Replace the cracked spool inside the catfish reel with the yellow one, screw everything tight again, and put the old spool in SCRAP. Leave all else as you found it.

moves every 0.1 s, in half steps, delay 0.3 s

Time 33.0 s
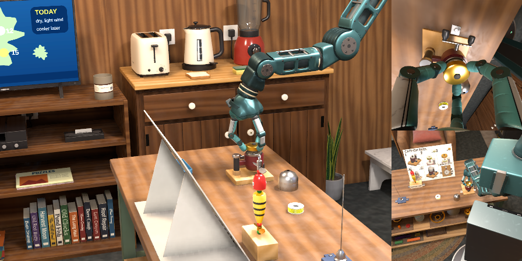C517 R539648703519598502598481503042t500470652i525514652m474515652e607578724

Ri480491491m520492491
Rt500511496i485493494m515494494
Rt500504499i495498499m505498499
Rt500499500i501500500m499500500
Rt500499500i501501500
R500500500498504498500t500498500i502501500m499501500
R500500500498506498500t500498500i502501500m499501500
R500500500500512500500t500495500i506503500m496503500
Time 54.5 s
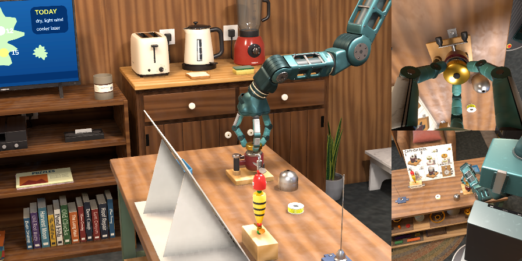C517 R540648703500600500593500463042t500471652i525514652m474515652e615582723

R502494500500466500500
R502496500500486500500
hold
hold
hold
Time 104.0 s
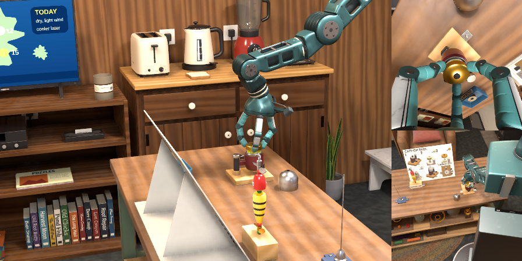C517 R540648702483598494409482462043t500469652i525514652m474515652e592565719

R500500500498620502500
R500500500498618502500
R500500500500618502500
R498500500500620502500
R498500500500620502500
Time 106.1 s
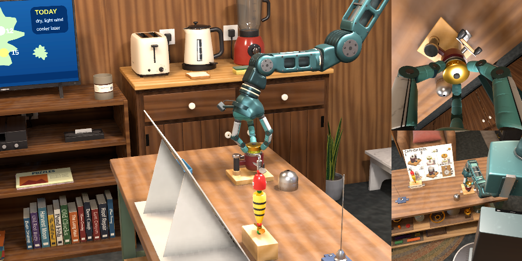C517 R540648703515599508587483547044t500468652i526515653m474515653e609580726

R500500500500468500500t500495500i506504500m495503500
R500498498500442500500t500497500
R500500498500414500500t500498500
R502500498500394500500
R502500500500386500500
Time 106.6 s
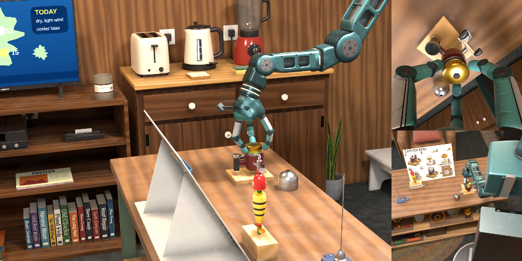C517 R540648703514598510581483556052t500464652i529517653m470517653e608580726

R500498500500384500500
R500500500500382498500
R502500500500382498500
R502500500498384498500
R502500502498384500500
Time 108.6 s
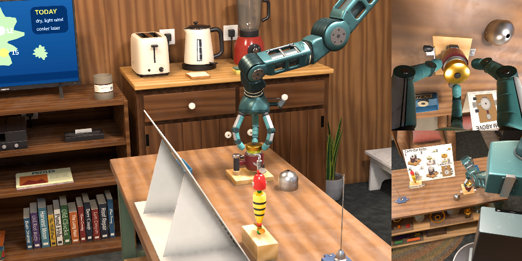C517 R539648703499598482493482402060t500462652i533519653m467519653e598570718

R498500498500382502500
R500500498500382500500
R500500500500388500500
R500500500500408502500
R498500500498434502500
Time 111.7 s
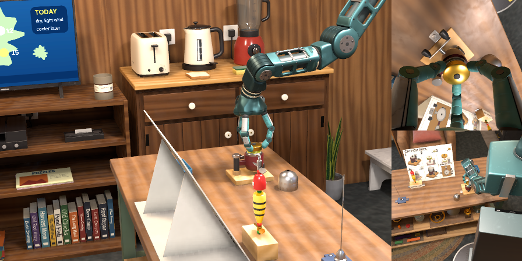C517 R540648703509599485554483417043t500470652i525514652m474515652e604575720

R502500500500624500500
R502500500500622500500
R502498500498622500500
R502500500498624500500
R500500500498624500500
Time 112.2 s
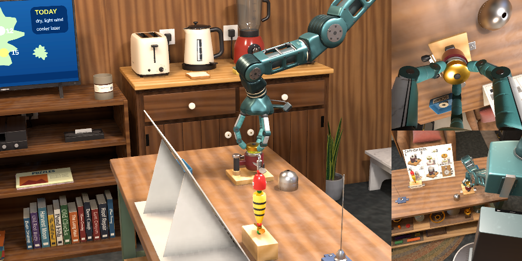C517 R540649703489599487442483421043t500470652i525515652m474515652e594566718

R500500500498624500500
R500500500498624502500
R498500500500624502500
R498500500500624502500
R498500500498624502500
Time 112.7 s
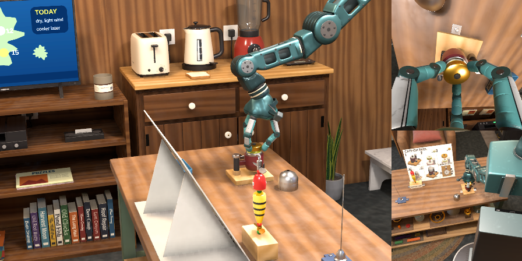C517 R540649702483599503403483515043t500470652i525515652m474515652e592565721

R498500502498624502500
R498500502500624502500
R498500502500620504500
R500500502500598504500
R500500502500574504500
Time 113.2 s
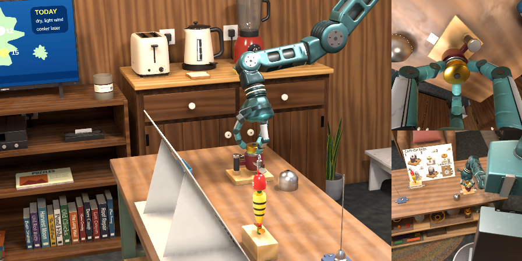C517 R540649702496598517469483594043t500470652i525515652m474515652e599573725

R500500502502562502500
R500500502502560502500
R500500502502560502500
R500500502502560502500
R498500502502560502500
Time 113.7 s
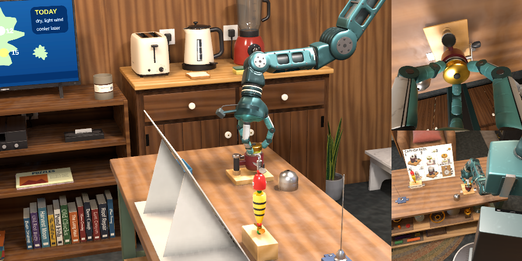C517 R540649702509598515546482587043t500469652i525515652m475515652e605578726

R498500502502556502500t500517494m518488491
R498498502500536502500i481488491m518488491
R498498502500516502500i481488491m518488491
Ri481488491m518488491
Ri481488491m519488491
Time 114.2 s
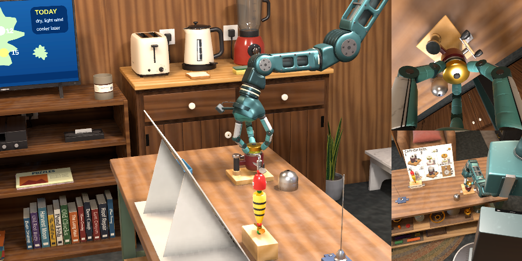C517 R540649702515598509583482553042t500469652i525514652m475514652e608579726

Ri481488491m519487491
Ri481488491m519487491
Ri481488491m519487491
R498498502i481488491m519487490
Ri481488491m519487490
Ri481488491m519487490
Ri481488491m519487490
Ri481487491m519487490
Rt500508497i490493496m510493496
Rt500501500i499500500m501500500
Rt500499500i501500500m499500500
Rt500499500i502501500m499500500
R500498500t500498500i502501500m499500500
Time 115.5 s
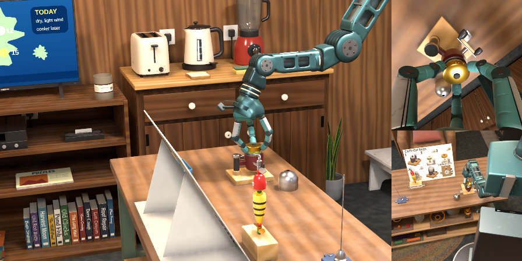C517 R540649703515599508586483548043t500469652i525515652m474515652e609580726

R500496500502500500500t500498500i502501500m499501500
R500484500500496500500t500492500i508505500m492505499
R502464500500490502500t500487500i512507500m486508499
R506456494498480502500t500485500i514508500m486508499
R517462483498468504500t500491500i510506500m491505500
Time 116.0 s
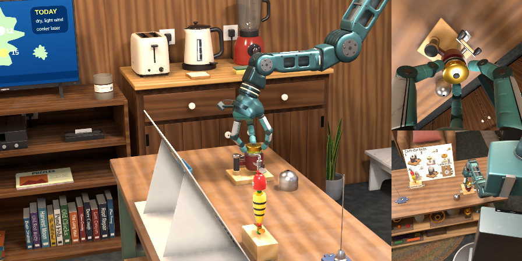C517 R539648703515598509586483548050t500465652i528516652m471517653e608580726

R532474470496456504500
R544486458494444504500t500499500
R551494449494436504500
R551498447492432504500
R551506447492432504500
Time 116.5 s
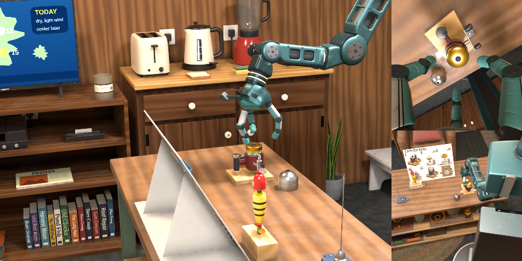C517 R542639700510599509574486566082t500450652i542524653m457525652e613582726

R551514451490432501500
R547532455490434499500
R540554460490436499500
R530566470492448500500
R517562483494468500500
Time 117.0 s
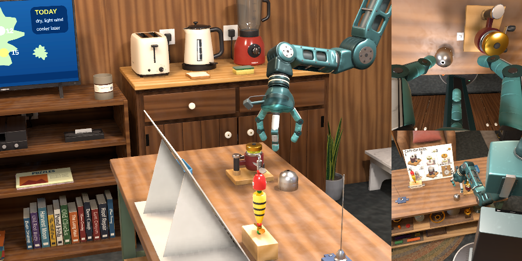C517 R557640685501600505518495598083t500450652i543525653m457525653e620585725

R504542494496484500500
R500520500
hold
hold
hold
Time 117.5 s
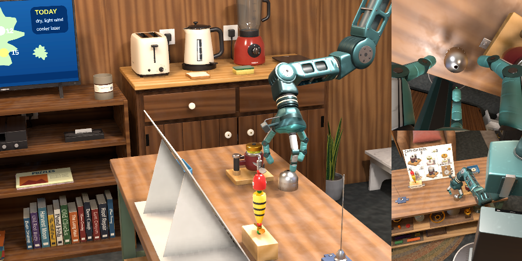C517 R562654679500600500485500599083t500450652i543525653m457525653e619584724

hold
hold
R500502498
hold
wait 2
R502516500t500505500i496497500m504497500
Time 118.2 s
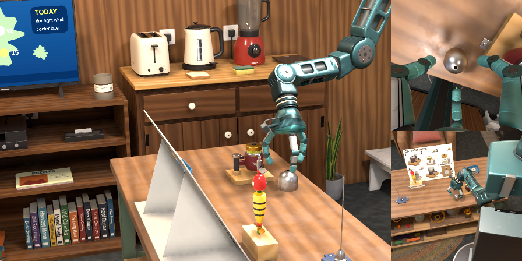C517 R562654679500600500485500599083t500450652i543525653m457525653e618584724

R504534500
R504546500t500505500
R502548498t500505500i496497500m504497500
R500542498t500505500i496497500m504497500
R500534500t500505500i496497500m504497500
R500518500t500505500i496497500m505497500
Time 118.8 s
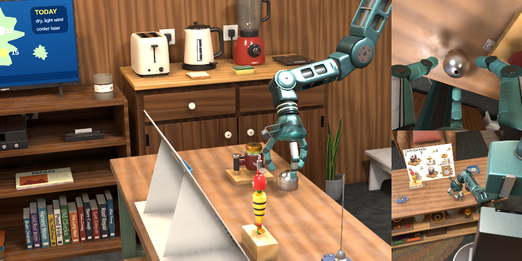C517 R562660679500600500486500599075t500455653i540523653m460523653e617584723

Rt500505500i495497500m505497500
Rt500505500i495497500m505497500
Rt500505500i495497500m505497500
Rt500505500i495497500m505497500
Rt500502499i497498499m503498499
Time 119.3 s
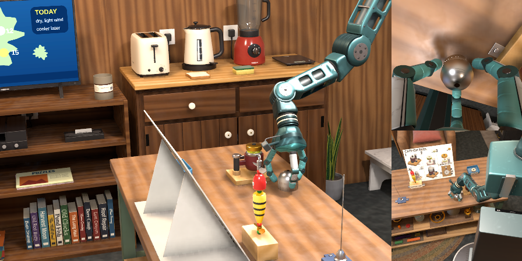C517 R562667679500600500485500599060t500462653i534519653m467519653e614582722

Rt500506498i492495497m508495497
Rt500511496i486492495m513492495
Rt500512497i485491495m514492495
Rt500511497
Ri486492495
hold
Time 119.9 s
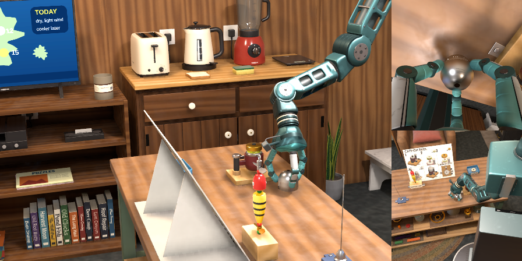C517 R563667679500600500485500599052t500466652i530517652m470517652e614582722

hold
R498478500
R498450502500498500500
R496420506
R493400510500498500500
R481392519
R468396532
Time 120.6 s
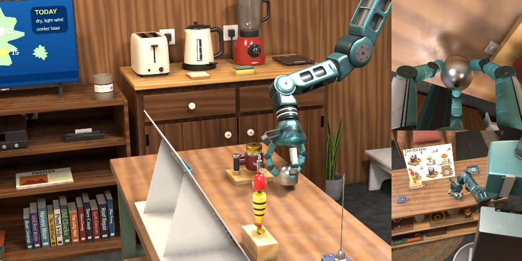C517 R562661679500600500485500599052t500466652i530517652m470517652e616583723

R447420553
R432448570
R423478578
R428498574
R445514557500498500500
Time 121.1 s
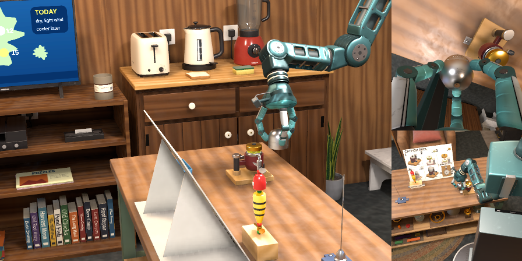C517 R554637688499600500484500599052t500466652i530517652m470517652e615583726

R466520534500496500500
R485514515502496500500
hold
hold
hold
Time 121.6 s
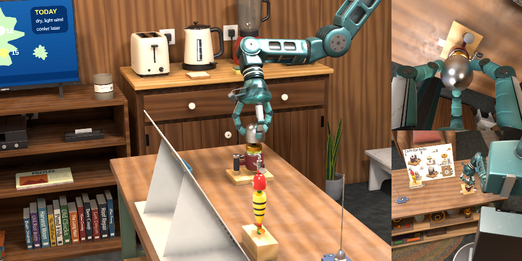C517 R540638702500600499482501598052t500466652i530517652m470517652e602576731

R500516500
R500530500
R500538500
R498534498
R500528498
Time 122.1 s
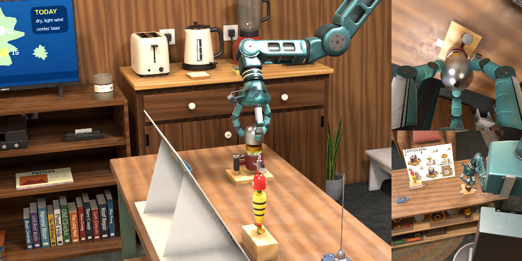C517 R540640703500600500482500598052t500466652i530517652m470517652e601576731

R500520500500504502500
R500512500500528500500
R500504502500556500500
R500502502500584500500
R500502502500604502500
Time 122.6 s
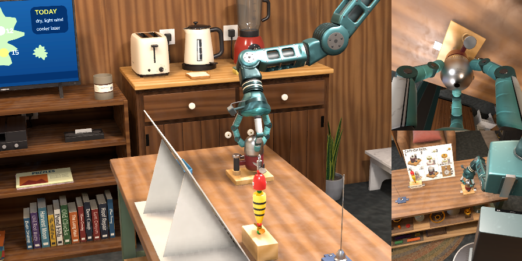C517 R540648702500600500485500599052t500466652i530517652m470517652e600575730

R500502502500612502500
R500502500500610502500
R500502500500592500500
R500502500500568502500
R500502500500536502500
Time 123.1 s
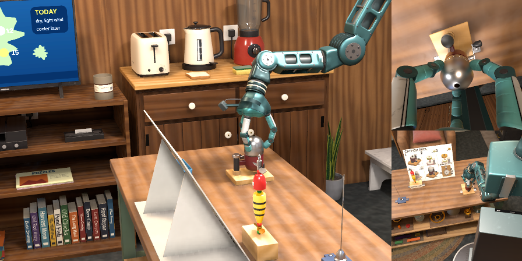C517 R540648702500600500562500579052t500466652i530517652m470517652e613583731

hold
R500500500500502500500
hold
hold
Rt500508498i490494497m510494497
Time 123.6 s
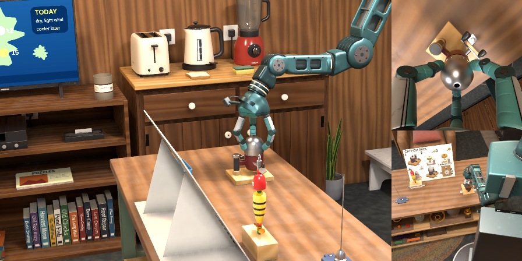C517 R540648702499600500588501548052t500466652i530517652m470517652e619585730

R500502500t500503499i496498499m504498499
Rt500499500i501500500m499500500
R500502500502498498500t500499500m499501500
R500502500502496498500t500498500i501501500m498501500
R500502500500488498500t500498500i502501500m498501500
R500500500500466498500t500494500i505503500m495503500
R498498500504442496500t500494500i506503500m495503500
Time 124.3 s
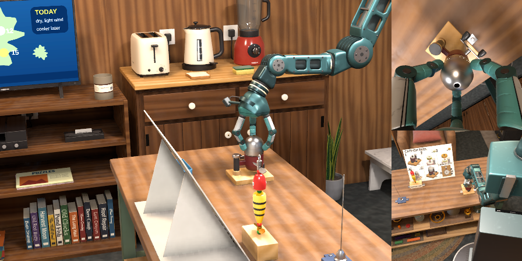C517 R540648702500600500588500548056t500464652i531518652m469518652e618585729

R498498500506416494500i504502500
R500500500508396492500
R498500498510384495500
R498498498510382497500
R500498498510382499500
